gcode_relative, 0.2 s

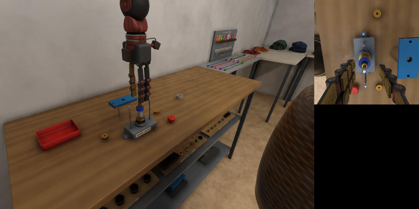R 541 314 164, 1 0 -100, 97 25 1, 50. Camera 52 501 409, 77 -42 -49, -47 -88 1

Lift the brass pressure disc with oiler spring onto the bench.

G91 G1 X-3.5 Y-1.0 Z-30.9 A0.0 B0.2 C0.0 S49.7
